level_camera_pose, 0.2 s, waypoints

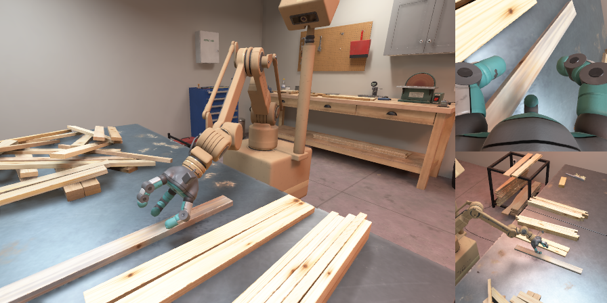R -167 315 495, -59 59 -55, -80 -34 49, 69, tips 0 -45 120, 39 23 119, -39 22 119. Camera 404, 0 32 95, 100 0 0
R458579374441559445420466549069t500500500i500500500m500500500

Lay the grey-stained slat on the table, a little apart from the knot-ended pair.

R450579373439559447421461548069t500501500
